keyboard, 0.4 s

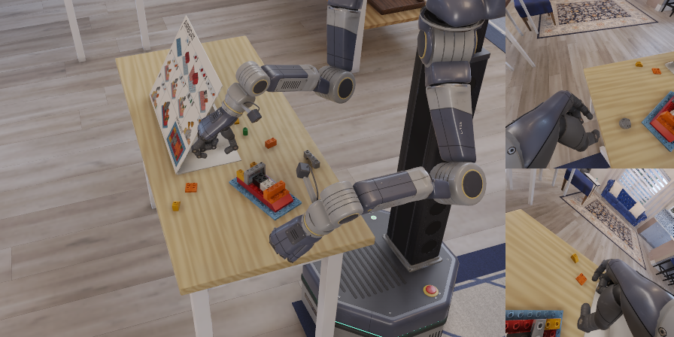R -119 1008 1213, 1 100 0, -96 1 -29, 29, tips 16 16 108, 16 77 108, 6 43 74, -10 40 66, -21 39 59. L 59 998 905, 7 82 56, 89 -31 34, 12, tips 15 -28 124, 15 -66 125, 6 -43 74, -10 -40 66, -21 -39 60. Base. Camera 1111, -1 66 75, 100 2 0

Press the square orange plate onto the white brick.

R> a63 f28 s10 e13 x1 thumb 0 -1 0 index 0 0 -1 middle 0 1 1 ring 0 1 1 little 0 0 2
